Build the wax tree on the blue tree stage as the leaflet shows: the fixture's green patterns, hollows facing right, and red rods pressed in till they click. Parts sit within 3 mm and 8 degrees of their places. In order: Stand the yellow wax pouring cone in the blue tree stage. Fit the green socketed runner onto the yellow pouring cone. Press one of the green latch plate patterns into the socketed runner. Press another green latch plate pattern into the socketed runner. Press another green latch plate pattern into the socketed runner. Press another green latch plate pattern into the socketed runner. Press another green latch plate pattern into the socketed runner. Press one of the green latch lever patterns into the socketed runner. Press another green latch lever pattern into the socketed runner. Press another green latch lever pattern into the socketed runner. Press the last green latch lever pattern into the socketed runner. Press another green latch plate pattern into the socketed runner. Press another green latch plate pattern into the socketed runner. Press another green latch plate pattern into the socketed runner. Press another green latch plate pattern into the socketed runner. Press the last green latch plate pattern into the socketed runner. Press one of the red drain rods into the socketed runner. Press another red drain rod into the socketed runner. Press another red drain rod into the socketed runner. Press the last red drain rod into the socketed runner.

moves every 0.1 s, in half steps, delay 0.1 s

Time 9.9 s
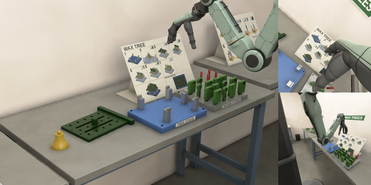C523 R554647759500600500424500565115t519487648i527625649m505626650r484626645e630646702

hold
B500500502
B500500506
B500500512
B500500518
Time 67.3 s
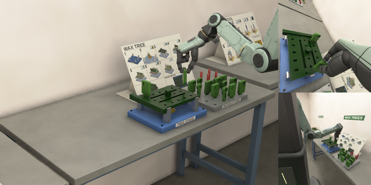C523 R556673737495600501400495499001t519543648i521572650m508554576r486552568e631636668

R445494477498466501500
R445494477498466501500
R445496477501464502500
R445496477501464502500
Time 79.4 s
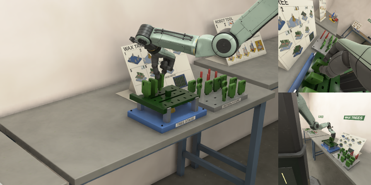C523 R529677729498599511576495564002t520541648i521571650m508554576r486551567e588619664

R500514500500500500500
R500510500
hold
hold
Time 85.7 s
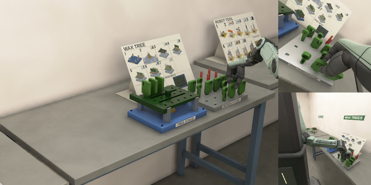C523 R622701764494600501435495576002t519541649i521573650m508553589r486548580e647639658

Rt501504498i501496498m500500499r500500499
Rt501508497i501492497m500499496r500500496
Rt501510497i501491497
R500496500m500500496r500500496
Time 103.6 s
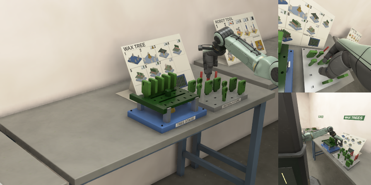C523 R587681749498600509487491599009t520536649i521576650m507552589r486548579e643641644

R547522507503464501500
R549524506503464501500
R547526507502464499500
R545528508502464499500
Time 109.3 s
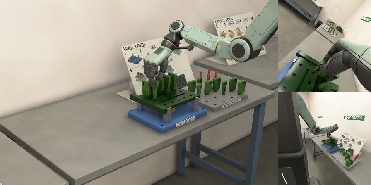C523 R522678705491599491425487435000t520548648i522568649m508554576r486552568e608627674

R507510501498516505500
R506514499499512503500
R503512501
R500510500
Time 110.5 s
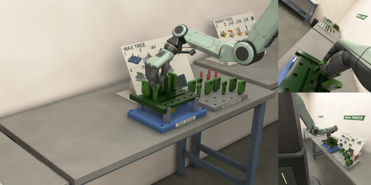C523 R522682705488599492420485441000t520549647i522568649m508554576r486552568e612629672

R500514500i505473487
R502520499m500500499
R502524499i505473488
R502524499
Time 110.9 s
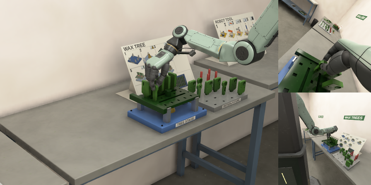C523 R522682705487599492420484441000t520551646i523568649m508554576r486552568e612629672

Rt503523490
hold
hold
R500516500t502512496i503486495
R502510499t500499500i500499500
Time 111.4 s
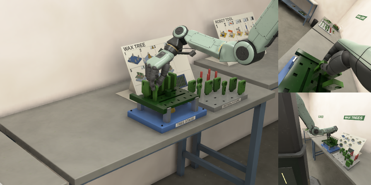C523 R522682705487599492421484441000t519551646i522569649m508554575r486552568e612629672

R500506500i500501500
R502502499t500499500
R502500499t500499500i500500499
Rt500499500i500500499
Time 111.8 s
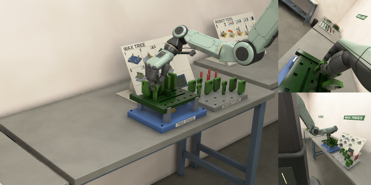C523 R522682705487599492420485441000t519550646i522571650m508554575r486552568e612629672

R500500500t500494500i499504500m500500501r500500501
R500496500t501488501i499507500m500500502r500498505
R501490502t501486502i499506501m500499509r500497508
R501484502t500492502i499502501m500499506r500497508
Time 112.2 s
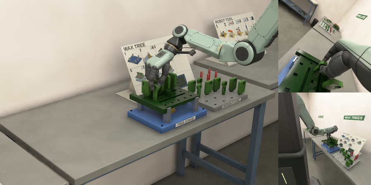C523 R522681705488599492420485441005t519541647i521576649m508554577r487550571e612629672

R504470505m500499508r500499506
R509458511500502500500i500498500m500500506
R525462530500510500500m499500506r500500502
R541474552500518500500
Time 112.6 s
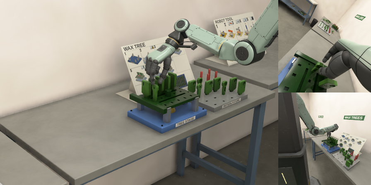C523 R524674707487599492419485443010t519536649i521577650m508552587r486548579e612629672

R551486563499528498500r500500501
R550496565499534498500
R549502564500534500500
R551504563500534500500
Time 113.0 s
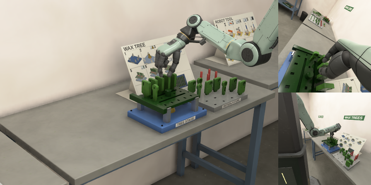C523 R535672721486599495409485462010t519536649i521576650m508552589r486548580e619631673

R551506563501536497500
R549506564501536497500
R549506564502536499500
R550508561502536499500
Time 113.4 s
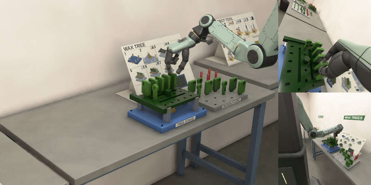C523 R546673736486599498402486489009t519536649i521576650m508552589r486548580e626633672

R548506562502536499500
R549504564502534499500
R549506564501534497500
R549508564499536498500
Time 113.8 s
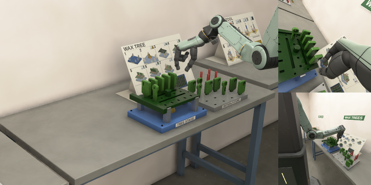C523 R557674750486599502402486515009t519536649i521576650m508552589r486548580e630634672

R549508564500536500500
R548508562502536499500
R548510562501536497500
R548516562501536497500
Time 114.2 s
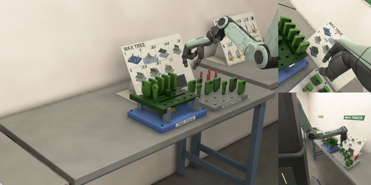C523 R568676764488599505410487542009t519536649i521576650m508552589r486548580e633634673

R544528559502534499500
R543538555502534499500
R535552548501536497500
R529562540501534497500
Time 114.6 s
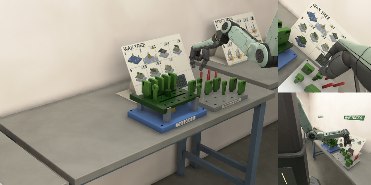C523 R578683778490599507425488565009t519536649i521576650m508552589r486548580e635634675

R518570525504522498500
R508572514504512498500
R504560505502506499500
R500542500
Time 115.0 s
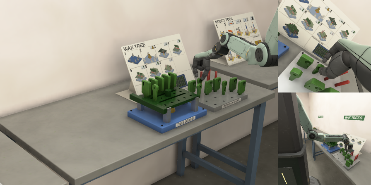C523 R582698783492599509435488575009t519536649i521576650m508552589r486548580e635633676

R499522498
hold
hold
hold
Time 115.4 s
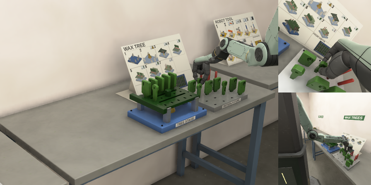C523 R582702783492599509435488575009t519536649i521576650m508552589r486548580e635633677

hold
R502502499t500504500i500496500
Rt501505500i501495500
Rt501505500i501494500
Rt500505500i501494500
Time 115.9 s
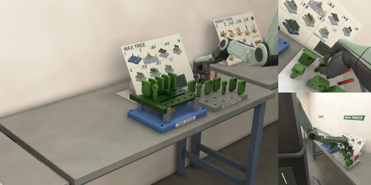C523 R582702783492599509435488575004t520540649i521572650m507552589r486548580e635633677

Rt500504500i501495500
Rt500501499i500498499
Rt501505498i501494498m500500499r500500499
Rt501510496i501491496m501500496r500500496
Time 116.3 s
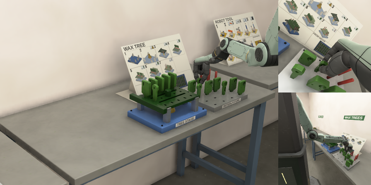C523 R582702783492599509435488575001t520541649i522569650m507552589r486548580e635633677

Rt501512496i501490496
R500496500t501511497i501490497m500500496r500500496
R500478500m500500496r500500497
R500456500500498500500m500500496r500500497
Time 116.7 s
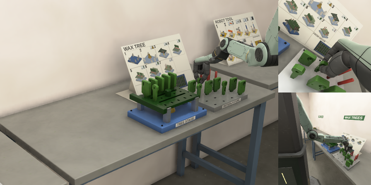C523 R582701782492599509435488575000t520545647i522566649m508553585r487548575e635633677

R498432496500492500500i502491497m500500496r500501497
R494412492500482500500t501508498i502490497m500500496r500501497
R489408485500472500500m500500496r500501497
R484414479500466500500m500500497r500501497
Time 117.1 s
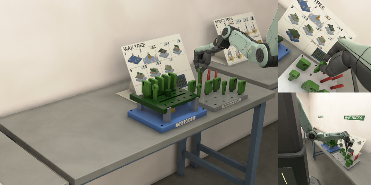C523 R582685781491599509428487569000t520545648i523566650m508553579r486549571e635634676

R474422468498464501500t501509497i501490496m500501497
R468430458498464501500
R461440448497462499500r500502498
R453450440497462499500
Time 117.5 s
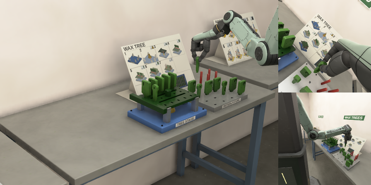C523 R576669773489599507413487547000t519545648i522566650m508554576r486550568e635633678

R449464436498462501500
R447476432498462501500
R446484430498462501500
R445486428498462501500
